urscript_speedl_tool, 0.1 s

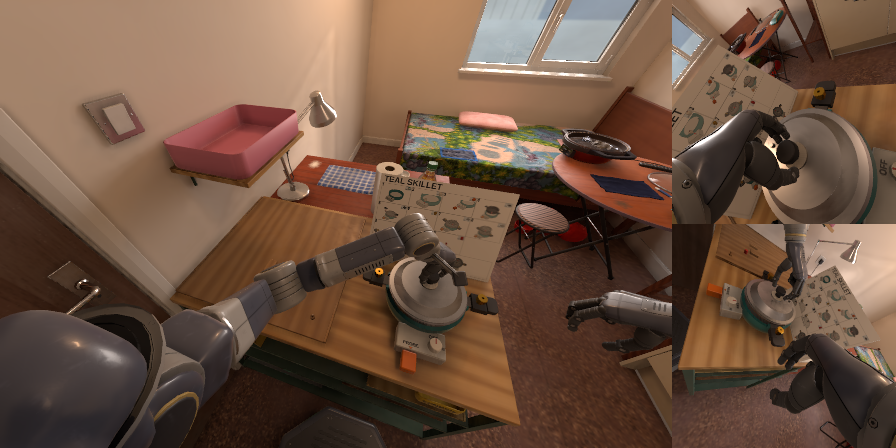R 523 481 173, 0 100 0, -65 -1 76, 39, tips 15 20 124, 24 74 126, 6 74 125, -10 40 66, -21 38 60. L 263 531 345, 0 100 0, -88 0 -48, 46, tips 15 -16 125, 23 -77 126, 6 -77 125, -10 -41 65, -21 -39 59. Base. Camera 673, 0 69 72, 100 0 0

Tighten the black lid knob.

speedl(in_tool([-0.001, -0.004, 0.001, 0.00, 0.00, 0.00]), a=5) # right
rq_move(151) # right
set_thumb([0.000, 0.000, 0.000]) # right
set_index([0.000, 0.000, 0.000]) # right
set_middle([0.000, 0.000, 0.000]) # right
set_ring([0.000, 0.000, 0.000]) # right
set_little([0.000, 0.000, 0.000]) # right
speedl(in_tool([0.003, -0.002, -0.001, 0.00, 0.01, -1.98]), a=5) # left
rq_move(133) # left
set_thumb([0.000, 0.000, 0.000]) # left
set_index([0.000, 0.000, 0.000]) # left
set_middle([0.000, 0.000, 0.000]) # left
set_ring([0.000, 0.010, 0.008]) # left
set_little([0.000, 0.000, 0.000]) # left
set_base([0.000, 0.000, 0.00])
